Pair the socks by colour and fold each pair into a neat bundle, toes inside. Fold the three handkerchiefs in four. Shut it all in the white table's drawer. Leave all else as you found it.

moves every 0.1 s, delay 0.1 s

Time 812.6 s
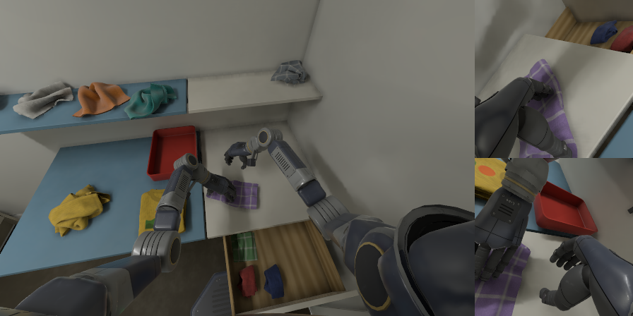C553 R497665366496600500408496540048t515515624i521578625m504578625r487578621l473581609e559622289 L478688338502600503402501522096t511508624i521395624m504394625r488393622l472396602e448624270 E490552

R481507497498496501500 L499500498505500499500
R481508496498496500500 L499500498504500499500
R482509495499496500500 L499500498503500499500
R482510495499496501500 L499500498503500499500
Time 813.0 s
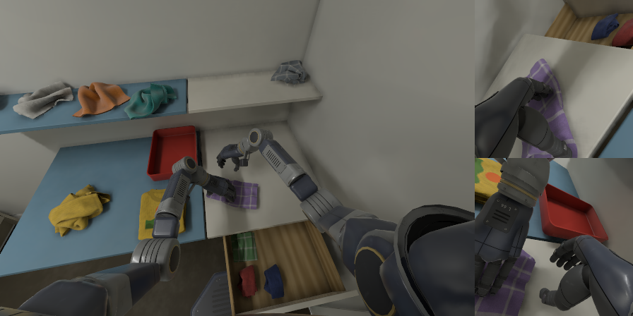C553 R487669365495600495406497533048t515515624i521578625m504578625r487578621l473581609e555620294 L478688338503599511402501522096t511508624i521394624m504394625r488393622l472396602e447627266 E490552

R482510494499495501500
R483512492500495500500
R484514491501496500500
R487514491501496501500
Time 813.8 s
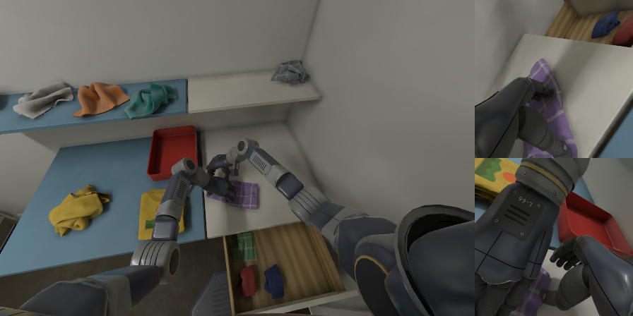C553 R476681360494600494403496522048t515515624i521578625m504578625r487578621l473581609e547619296 L478688338504599513402501522096t511508624i521394624m504394625r488393622l472396602e447627265 E490552

R499514498
R500510498
R500505498
hold
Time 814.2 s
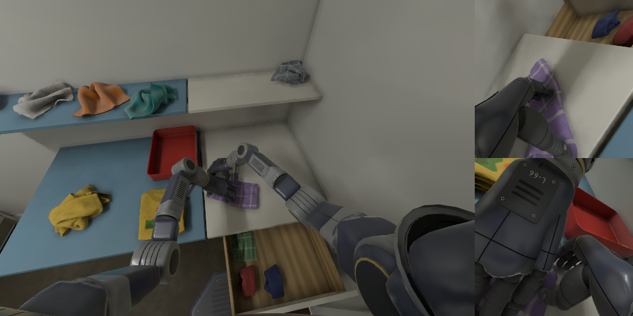C553 R476687360494600494403496522048t515515624i521578625m504578625r487578621l473581609e545619296 L478688338504599513402501522096t511508624i521394624m504394625r488393622l472396602e447627265 E490552

hold
Rt500500501
hold
L499501499
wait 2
Ri500493500m500493500r500492500
Ri501492502m500492503r498492502
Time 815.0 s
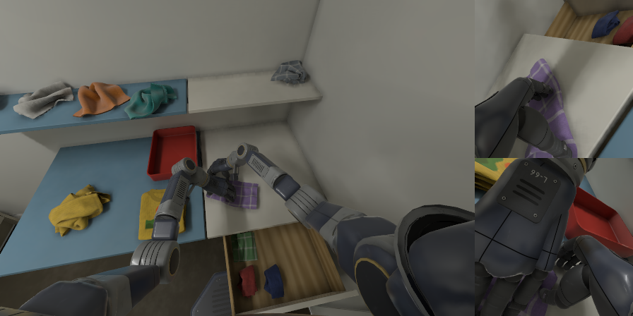C553 R476687360494600494403496522048t515515625i521578625m504578625r487578621l473581609e544619296 L478688338504599513402501522096t511508624i521394624m504394625r488393622l472396602e447627265 E490552

Ri502491501m500488500r499488499
Ri501489500m500487498r500487498
Ri500486498m501485495r501486497
Ri499487497m501486496r501488497
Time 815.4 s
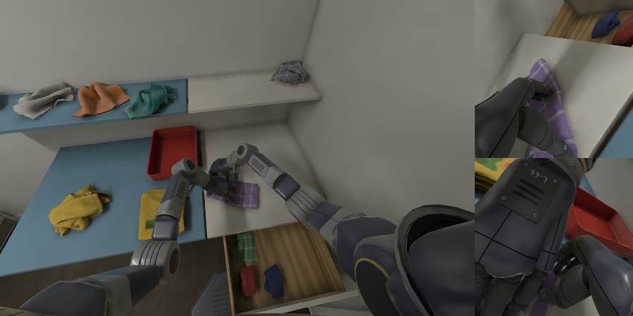C553 R476687360494600494403496522037t515515625i522568626m504565626r487566621l472581610e544619296 L478688338504599513402501522096t511508624i521394624m504394625r488393622l472396602e447627265 E490552

Ri499487496m501487496r501488497
Ri499489497r501491497
Rm500496498
Ri499496499
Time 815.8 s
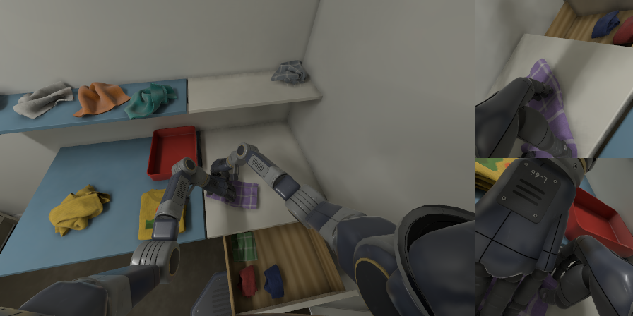C553 R476687360494600494403496522021t515515625i521553623m505550621r488552618l473581610e544619296 L478688338504599513402501522096t511508624i521394624m504394625r488393622l472396602e447627265 E490552

hold
hold
Ri501512504m499511505r499512505
Ri500509502m500511503r500513504
Ri500509501m500511503r500512503
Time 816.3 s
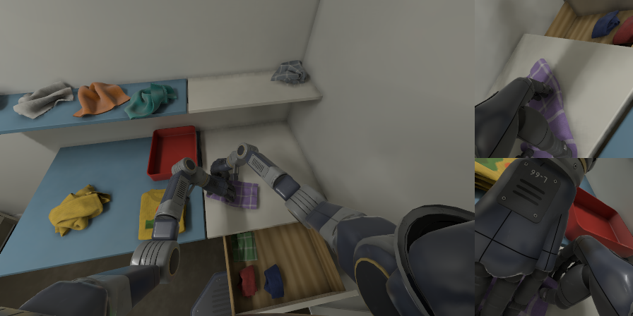C553 R476687360494600494403496522019t515516625i520550622m504550621r488550618l473581610e544619296 L478688338504599513402501522096t511508624i521394624m504394625r488393622l472396602e447627265 E490552

Ri500508500m500511501r500511501
Ri500511502m500512502r500512501
Ri500512502m500511502r500510501
Ri500510501m500506501
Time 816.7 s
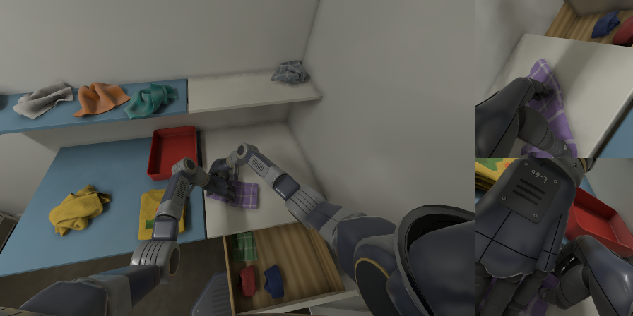C553 R476687360494600494403496522034t515516625i521563624m504566625r488567621l473581609e544619296 L478688338504599513402501522096t511508624i521394624m504394625r488393622l472396602e447627265 E490552

Rm500503500
hold
hold
hold
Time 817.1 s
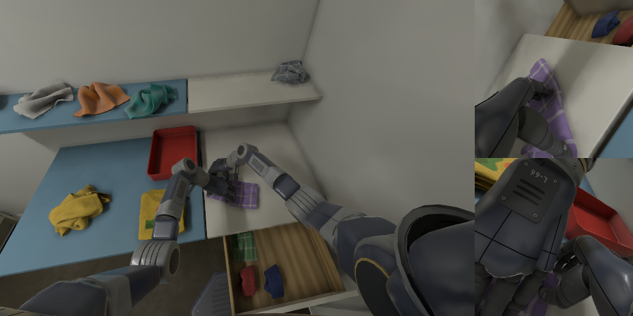C553 R476687360494600494403496522042t515515625i521573625m504573625r488573622l473581609e544619296 L478688338504599513402501522096t511508624i521394624m504394625r488393622l472396602e447627265 E490552

R499501498501499499500
R499501498502499497500
R499501498502500497500
R499501498502500498500
hold
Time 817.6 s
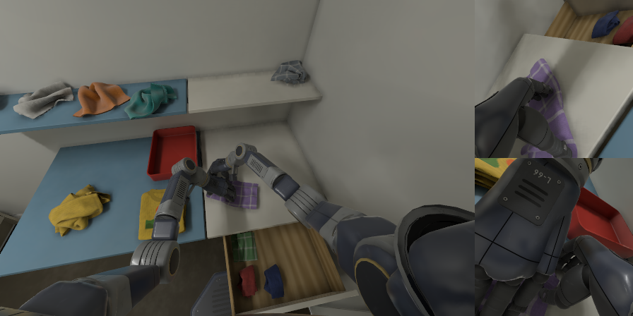C553 R476687360497600496402498521042t515515625i521573625m504573625r488573622l473581609e544619296 L478688338504599513402501522096t511508624i521394624m504394625r488393622l472396602e447627265 E490552

hold
R501501498t500507500i500496500m500496500r500496500l500497500
R503501498t500515500i500488500m500488500r500488500l500489500
R503501497
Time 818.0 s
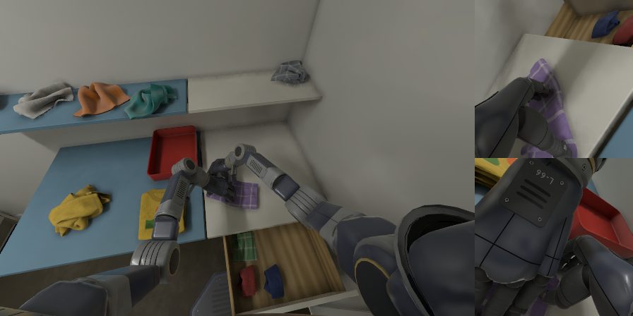C553 R476687360499600497402499521041t515516625i521572625m504572625r488572622l473580609e544619296 L478688338504599513402501522096t511508624i521394624m504394625r488393622l472396602e447627265 E490552

R503501497500500500500t499514500i500494500m500495500r500495500l500490500
R503501497t500507499i500497500m500497500r500498500
R503501497t500502499i500498500r500496500l500493500
R503501498t501515495i500490497m500494498r500492500l500488500
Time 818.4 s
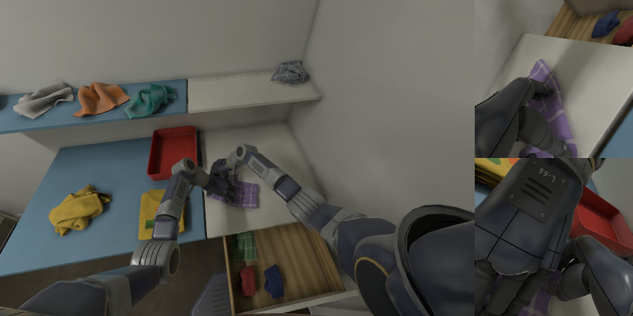C553 R478687360499600497402499521017t515530625i521562626m504562626r488562622l473568610e545619295 L478688338504599513402501522096t511508624i521394624m504394625r488393622l472396602e447627265 E490552

R503501498t503525491i499485495m500492497r500493500 L500501498
R503500498t502522491
R503499498t501511496i500493498r500497500
R503500497t501506498i500494498m500497499l500498500e503497503
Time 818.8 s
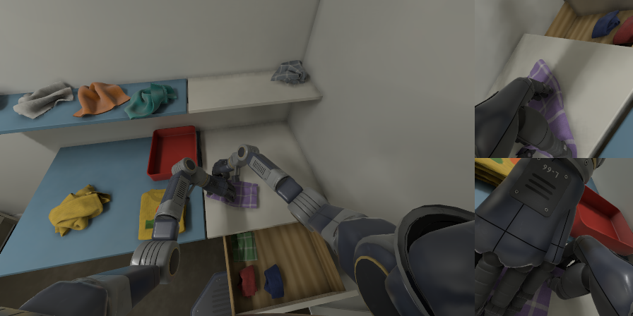C553 R479688359499600497402499521000t516541622i520555624m504557624r488555622l472556610e546620294 L478688338504599513402501522096t511508624i521394624m504394625r488393622l472396602e447627265 E490552

R503500497t500502500i500496499m500498500r500498500
Rt500500501i500497499l500498500
Rt500498501i500497500r500499500
Rt500498501i500498500m500499500r500498500l500498500
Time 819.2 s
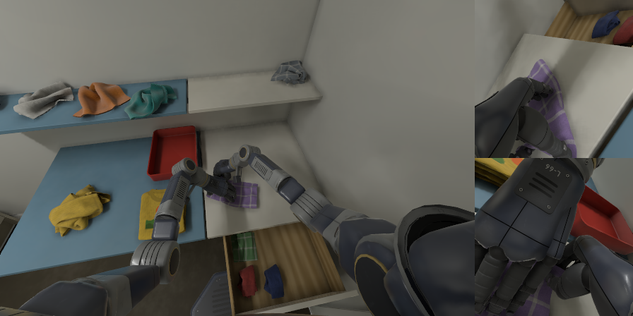C553 R480688359498600497402499522000t516541622i521556625m504556625r488552622l472554610e548620294 L478688338504599513402501522096t511508624i521394624m504394625r488393622l472396602e447627265 E490552

Rt500498501
Rt500498501
hold
R500500499500500499500t500498500m500499500r500499500l500499500
R500499499499500495500
R499497499498501491500i500499500
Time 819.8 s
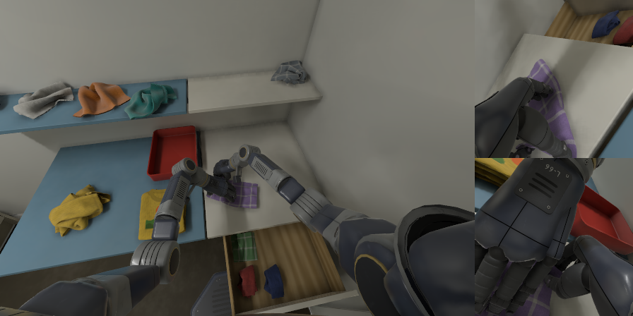C553 R480688359499600497402499521002t516538624i521555625m504556625r488550622l472552610e548620294 L478688338504599513402501522096t511508624i521394624m504394625r488393622l472396602e447627265 E490552

R497496499498501490500
R497497499497500490500
R497497499497500491500t500499501
R498496499498500491500
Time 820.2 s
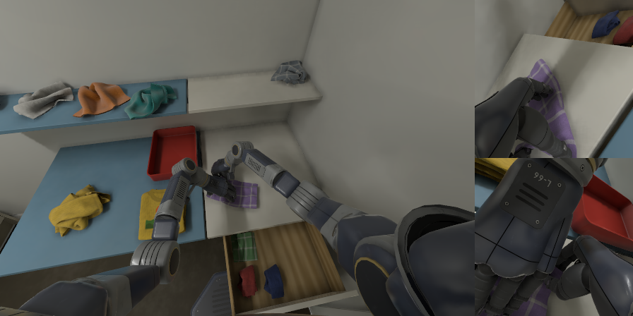C553 R480687359513599493403514522003t515537623i521554625m504555625r488550622l472551610e544616299 L478688338504599513402501522096t511508624i521394624m504394625r488393622l472396602e447627265 E490552

R499497499499500494500
hold
Rt500501500r500499500
hold
